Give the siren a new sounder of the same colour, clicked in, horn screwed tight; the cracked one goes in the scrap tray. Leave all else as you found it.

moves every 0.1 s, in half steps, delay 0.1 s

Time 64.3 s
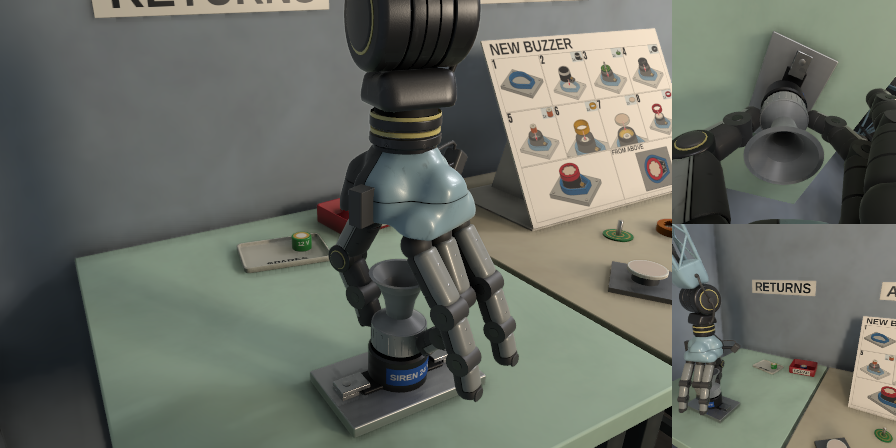C523 R514574368500600500573500432045t500464675i530597676m500533678r470595676e531403315

hold
hold
Rt500528490m500457482
Rt500514497m500478494
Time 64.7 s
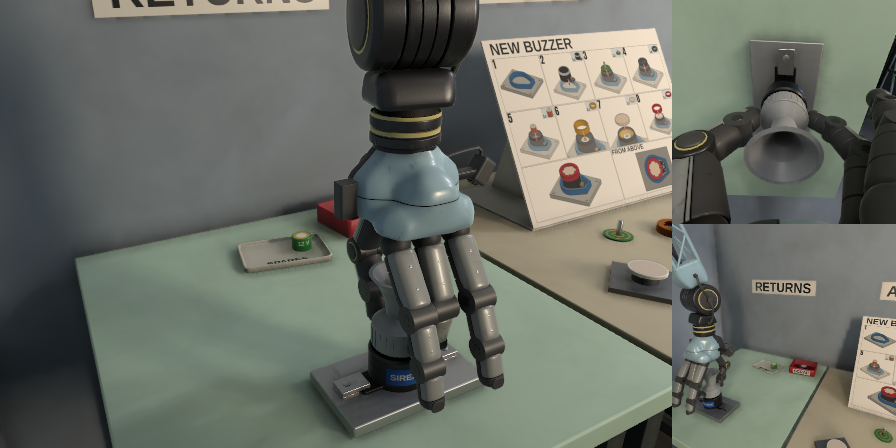C523 R514574368500600500546500411045t500464675i530597676m500533678r470595676e529403314

Rt500499500m500499500
Rm500501500e490500498
hold
Rt500500499
Rt500499500m500501500e488502498
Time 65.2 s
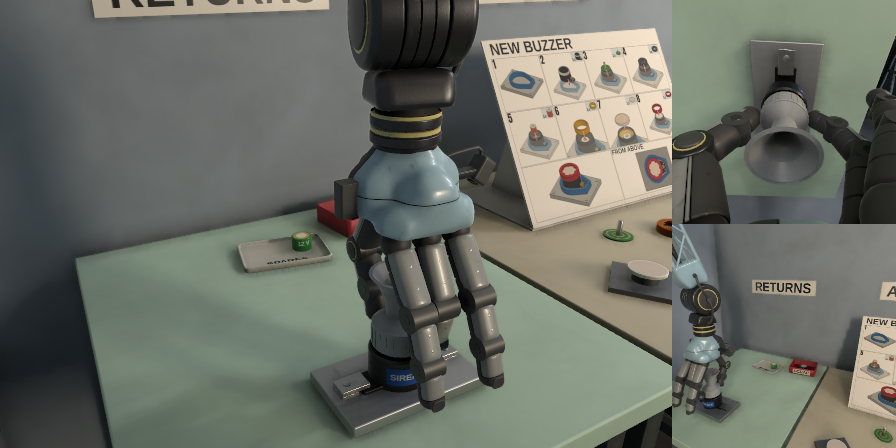C523 R514574368500600500546500411050t500462676i530597676m500536678r470595676e528403314

R500502500500490500500t500495500i500504498m500505500r500504498
R498502500500472500500t500493500i500515491m500507500r500516491
R500500500500442500500i500517490r500519489
R502500500500414500500t500497500i500516489m500502500r500519488
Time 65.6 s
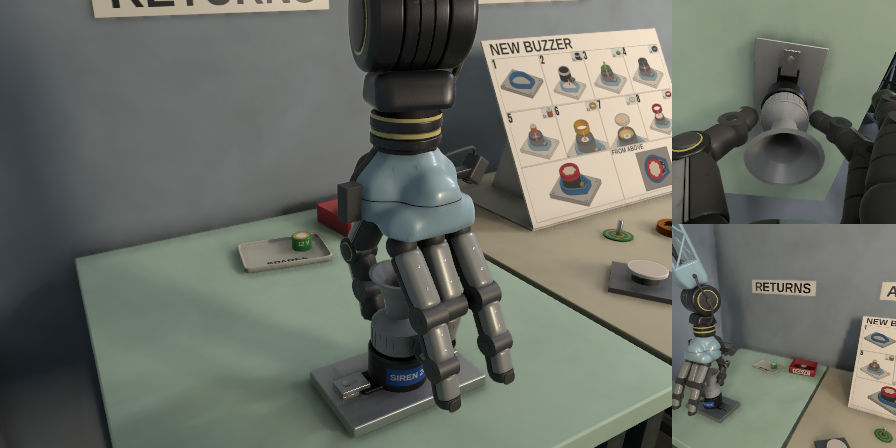C523 R514574368500600500558500419060t500457675i530605671m500541678r470604672e527403314

R500500500502400500500i500514489r500514490
R500500500502398500500i500511491r500510492
R500500500500398500500r500506494
R500500500500398500500r500504497
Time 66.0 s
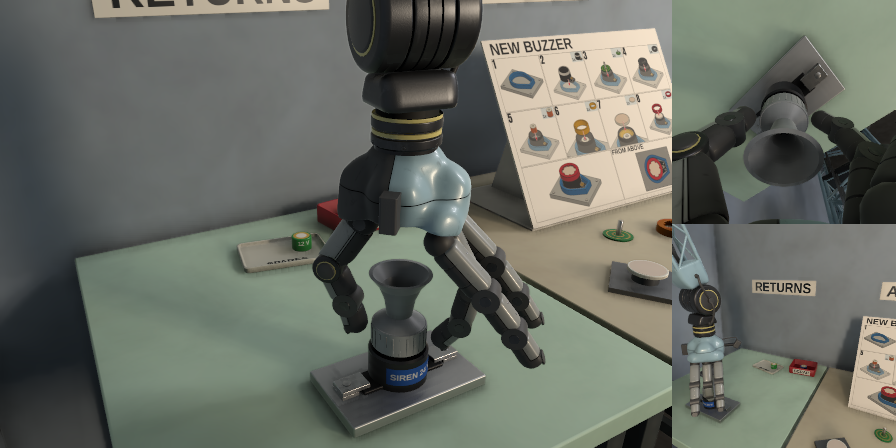C523 R514574368500600500598500478062t500456675i530622659m500542678r470621660e532403316

R500500500500398500500
R500500498500398500500i500501499r500501499
R500500500500398498500
R500500500500398498500
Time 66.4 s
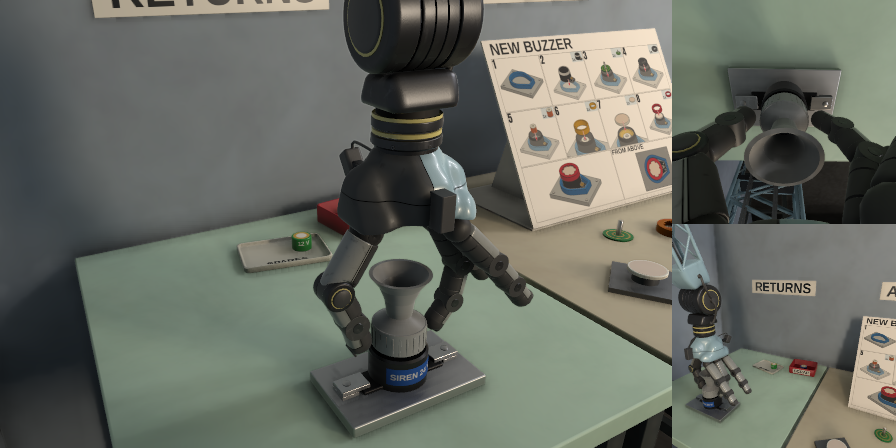C523 R514574368500600500586500552062t500456675i530624657m500542678r470624657e538403318

R500500500500398500500e538504513
R500500500500398500500
R502500500500398500500
R500500500500398500500
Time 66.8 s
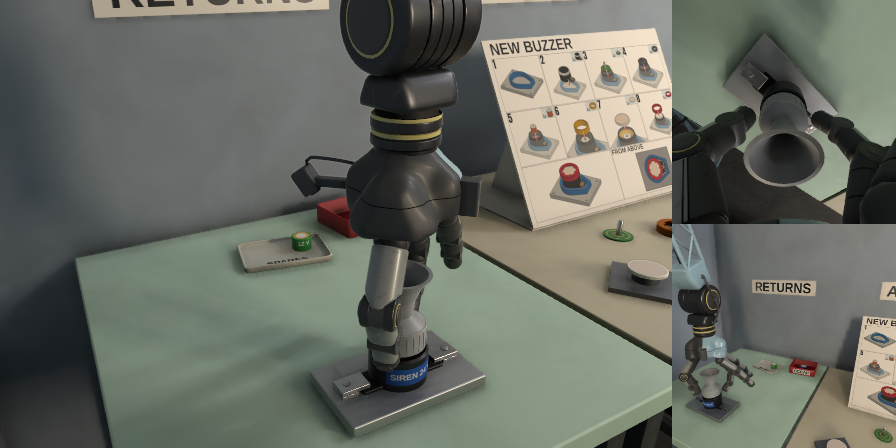C523 R514574368500600500526500597062t500456675i530625657m500542678r470624657e544404320

R500500500500398500500
R500500500500400500500e542510517
R500502500500398500500
R502500500500396500500
